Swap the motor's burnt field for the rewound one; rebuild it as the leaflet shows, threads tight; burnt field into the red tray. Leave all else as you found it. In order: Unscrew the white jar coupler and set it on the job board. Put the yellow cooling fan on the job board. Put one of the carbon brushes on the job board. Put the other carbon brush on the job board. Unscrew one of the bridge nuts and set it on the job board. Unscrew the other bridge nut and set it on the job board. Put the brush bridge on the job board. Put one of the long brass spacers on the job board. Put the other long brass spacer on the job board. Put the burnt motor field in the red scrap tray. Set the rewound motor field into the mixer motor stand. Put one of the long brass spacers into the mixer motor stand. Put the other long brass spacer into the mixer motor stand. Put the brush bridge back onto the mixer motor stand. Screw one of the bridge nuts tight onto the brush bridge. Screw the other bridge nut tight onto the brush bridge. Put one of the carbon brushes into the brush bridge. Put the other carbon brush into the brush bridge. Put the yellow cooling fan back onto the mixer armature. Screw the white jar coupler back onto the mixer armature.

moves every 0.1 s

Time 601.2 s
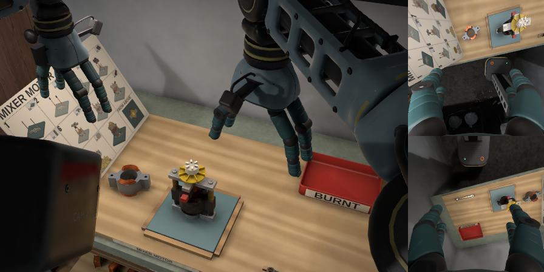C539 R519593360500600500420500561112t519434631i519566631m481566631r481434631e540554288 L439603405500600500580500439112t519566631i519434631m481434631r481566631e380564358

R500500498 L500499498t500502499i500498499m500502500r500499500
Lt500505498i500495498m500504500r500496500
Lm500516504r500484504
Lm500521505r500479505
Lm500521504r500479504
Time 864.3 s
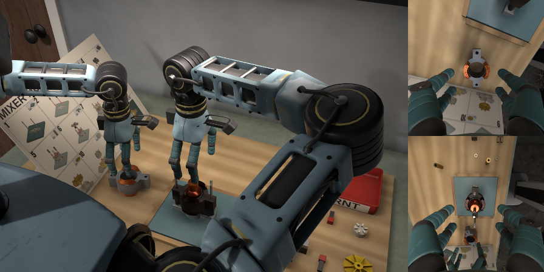C539 R493644406502600500461501408074t518455631i519545631m481545631r481455631e543579348 L450666431500600500492500400074t519545631i519455631m481455631r481545631e377599412

hold
hold
R500500500500501501500 L500500499
hold
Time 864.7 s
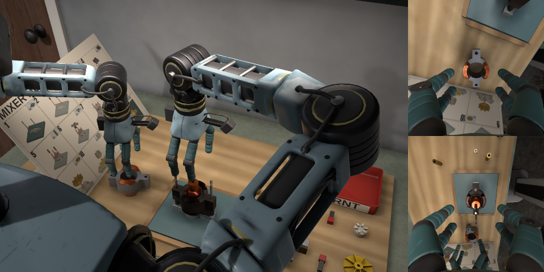C539 R493644406500600500460500408074t518455631i519545631m481545631r481455631e542580349 L450666431500600501491501400074t519545631i519455631m481455631r481545631e377599412

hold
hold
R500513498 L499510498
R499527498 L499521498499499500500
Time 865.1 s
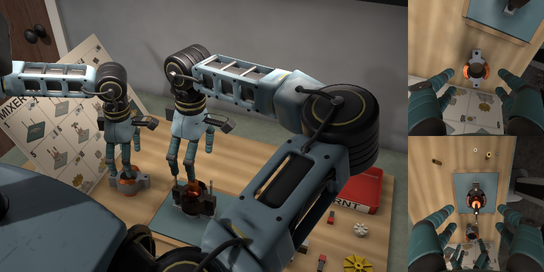C539 R493645407500600500459500409074t518455631i519545631m481545631r481455631e542580349 L450666431500600500491500400074t519545631i519455631m481455631r481545631e377599412

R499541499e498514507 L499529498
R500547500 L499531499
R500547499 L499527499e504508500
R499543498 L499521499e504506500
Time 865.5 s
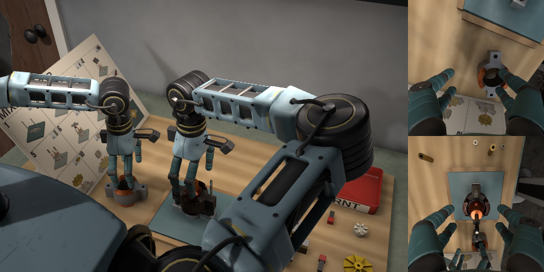C539 R492660407500600499459499409074t518455631i519545631m481545631r481455631e542586351 L450677431500600499492499400074t519545631i519455631m481455631r481545631e378604412

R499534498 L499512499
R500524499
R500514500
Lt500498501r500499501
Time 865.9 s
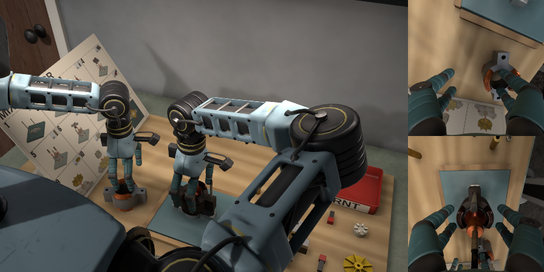C539 R492669406500600500459500409074t518455631i519545631m481545631r481455631e541590353 L450678431500600497492497400076t519548630i519455631m481455631r481547630e379604412

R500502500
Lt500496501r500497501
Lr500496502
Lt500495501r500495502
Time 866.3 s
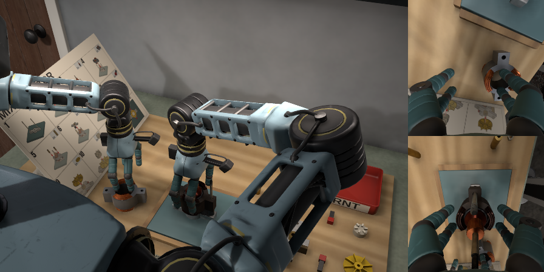C539 R492670406500600500459500409074t518455631i519545631m481545631r481455631e541590353 L450678431500600497492497400076t519547631i519455631m481455631r481547630e379604412

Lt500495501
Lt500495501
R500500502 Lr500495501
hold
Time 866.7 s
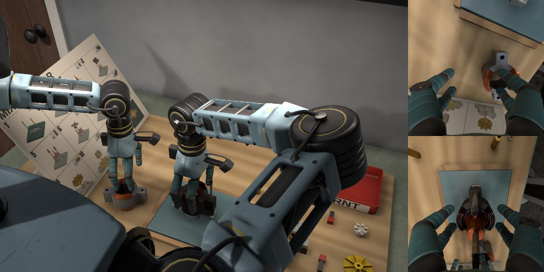C539 R492670407500600500459500409074t518455631i519545631m481545631r481455631e541590353 L450678431500600497492497400074t519545631i519455631m481455631r481546631e379604412

hold
hold
Lr500495501
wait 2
L499496500504500500500
L499485500505500500500
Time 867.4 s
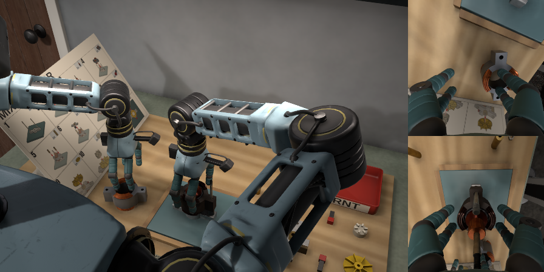C539 R492670407500600500459500409074t518455631i519545631m481545631r481455631e541590353 L450677431500600497492497400072t519544631i519455631m481455631r481544631e379604412

L500473501506500500500t500498500
L500467500505500500500t500502499r500501499
L499474498r500503499
Lt500503500
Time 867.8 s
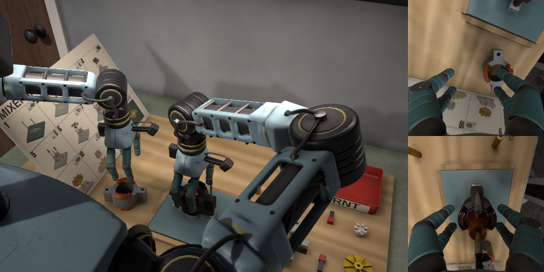C539 R492670407500600500459500409074t518455631i519545631m481545631r481455631e541590353 L450670431500600502492502400072t519543631i519455631m481455631r481542632e377600412

hold
Lt500501500
Lr500501500
hold
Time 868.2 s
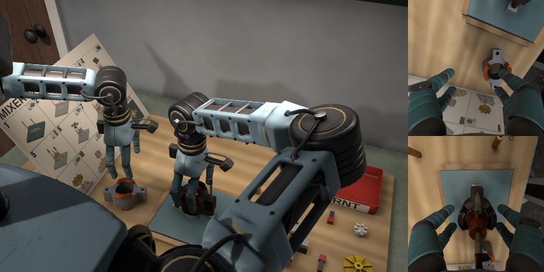C539 R492670407500600500459500409074t518455631i519545631m481545631r481455631e541590353 L450668431500600502492502400074t519545631i519455631m481455631r481544631e377599412

hold
hold
L501500499
L501500499
hold
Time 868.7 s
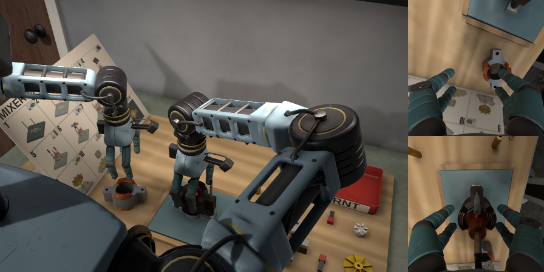C539 R492670407500600500459500409074t518455631i519545631m481545631r481455631e541590353 L450668431500600502492502400074t519545631i519455631m481455631r481545631e377599412

hold
L498502483500498500500
L497507469499496500500
L497518464498495500500
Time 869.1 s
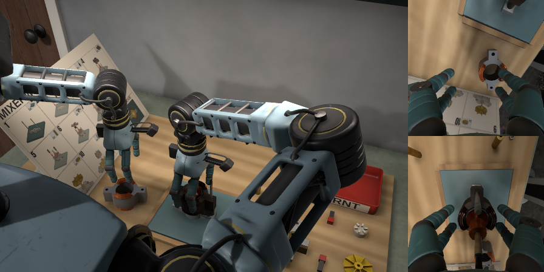C539 R492670407500600500459500409074t518455631i519545631m481545631r481455631e541590353 L450669427500600502494502400074t519545631i519455631m481455631r481545631e376599412

L497528469498495500500
L498530481
L499526490
L499516496
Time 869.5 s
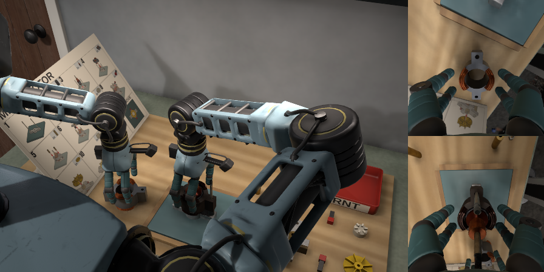C539 R492670407500600500459500409074t518455631i519545631m481545631r481455631e541590353 L449678420499600501498501400074t519545631i519455631m481455631r481545631e376603412

hold
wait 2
L500500499
hold
Rt500504500i500496500m500495500r500505500 Lt500495500i500505500m500506500r500495500
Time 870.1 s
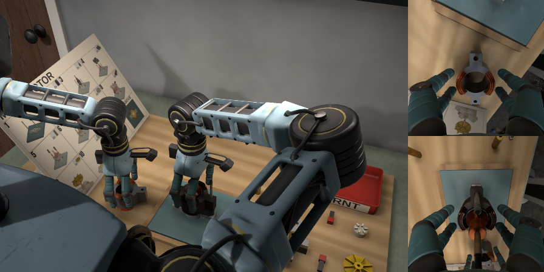C539 R492670407500600500459500409074t518455631i519545631m481545631r481455631e541590353 L449680419500600501498501400074t519545631i519455631m481455631r481545631e376604412

hold
Rt500504500i500496500 Lt500495500i500505500
Rt500504500i500496500m500495500r500505500 Lt500495500i500505500m500505500r500495500
Rt500504500i500496500m500495500r500505500 Lt500495500i500505500m500505500r500495500
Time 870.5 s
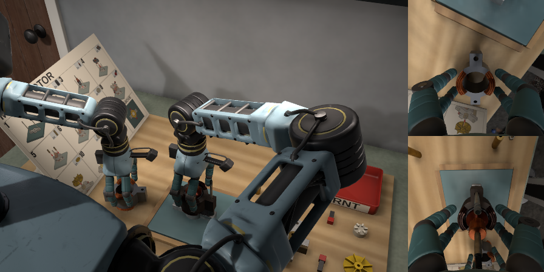C539 R492670407500600500459500409065t518459631i519541631m481540631r481460631e541590353 L449680419500600501498501400063t519539631i519460631m481461631r481540631e376604412

Rt500504500i500495500m500495500r500505500 Lt500495500i500505500m500505500r500495500
Rt500505500i500495500m500495500r500505500 Lt500495500i500505500m500505500r500495500
Rt500505500i500495500m500495500r500505500 Lt500495500i500505500m500505500r500495500
Rt500505500i500495500m500500499r500505500 Lt500499500i500501500m500500501r500495500
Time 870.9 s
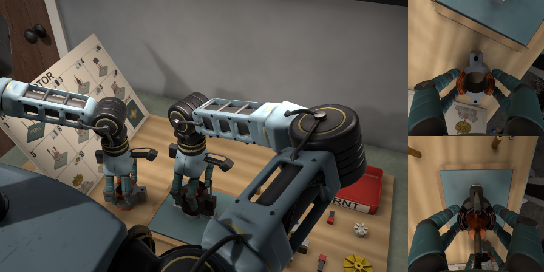C539 R492670407500600500459500409056t518465632i519537631m481536631r481465631e541590353 L449680419500600501498501400054t519534631i519464631m481464631r481535631e376604412

Rt500500499i500501500m500501500r500505500 Lt500494499i500510499m500510499r500490499
Rt500507498i500489498m500488498r500511498 Lt500480495i500531491m500531491r500470491
Rt500521495i500467491m500466491r500530491 Lt500468488i500548479m500548478r500454479
Rt500532489i500450478m500450478r500546478 Lt500465486i500551474m500551474r500450474
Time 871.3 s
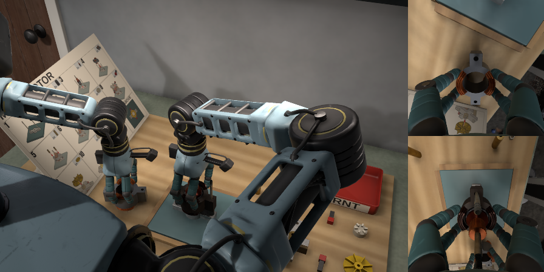C539 R492670407499600500459500409052t519467630i519535631m481534631r481469631e541590353 L449680419500600500498500400049t519532630i519467631m481467631r481532631e376604412

Rt500534487i500448474m500449474r500549474
R500498499 L500498499
R500495499r500547475 L500495499t498468488
R501486498r500546475 L500489499
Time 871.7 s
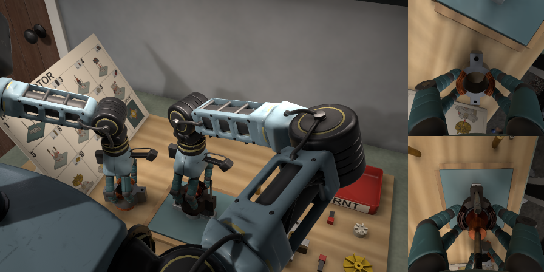C539 R492670407500600500460499409050t519468630i519535631m481532631r481471631e541590353 L449680419499600500498500400047t520531630i519467631m481467631r481532631e376604412

R501472498 L500481499500500499500
R501460498 L499468499500501499500
R501452498 L498453500500502499500
R500448498 L494441502500507500500
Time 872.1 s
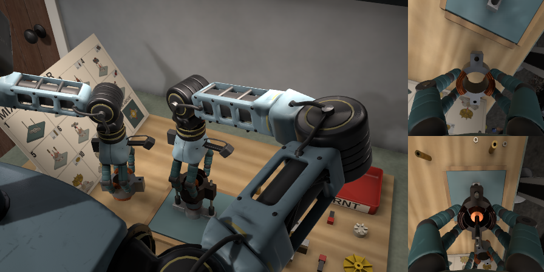C539 R492660407499600500460500409050t519468630i519535631m481532631r481471631e542586351 L449671420500600500498500400047t519531630i519467631m481467631r481532631e374601412

R500448498 L490432506500516500500
R501448499 L486432510500524501500e488473496
R501446499 L484439511500530501500e488475495
R509450495 L486454509500527501500
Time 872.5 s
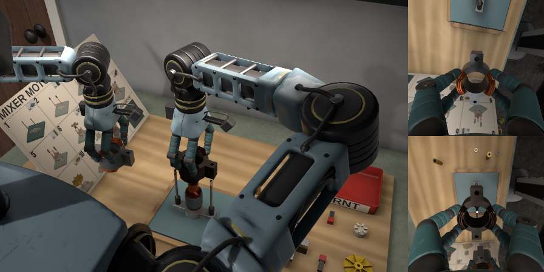C539 R493641407499600500459500409050t520468630i519535631m481532631r481471631e542579349 L444648424500600500470500405047t519531630i519467631m481467631r481532631e369592410

R524459488 L492473505500518500500
R543472480
R559484473e532501457 L500494499
R569496469e534508451
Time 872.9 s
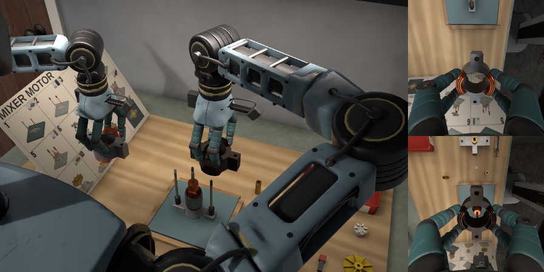C539 R507633401499600500459500409050t520468630i519535631m481532631r481471631e549577339 L443644425500600500460500409047t519531630i519467631m481467631r481532631e367590410

R572507467e532514449
R570517469e528521451
R567527471e523523453
R566534474500500499500e518525457
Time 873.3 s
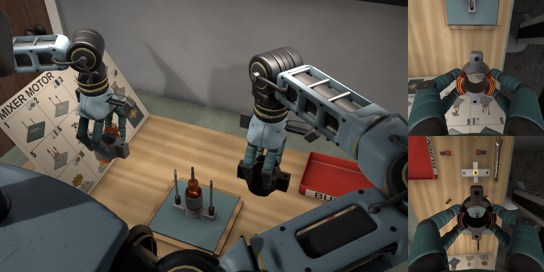C539 R528638392499600500459500409050t520468630i519535631m481532631r481471631e559583322 L443644424500600500460500408047t519531630i519467631m481467631r481532631e367590410

R565538476e513522462
R566538483
R567536494502500498500
R565532510503500497500
